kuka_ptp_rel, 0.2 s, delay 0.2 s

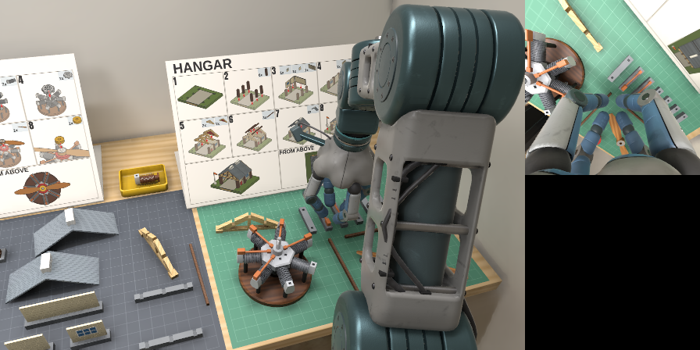R joints 43 -15 22 109 -1 49 73, 511 -281 90, 0 1 -100, -17 -98 -1, 24, tips 0 -21 158, 21 0 158, 0 21 158, -21 0 158. Torso joints 574. Base. Camera 73 101 688, 65 -33 -68, -42 -91 5

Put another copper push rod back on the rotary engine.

PTP_REL {A1 -1.52, A2 3.55, A3 4.21, A4 -3.72, A5 -0.09, A6 -0.62, A7 11.79}
GRIP(23.8)
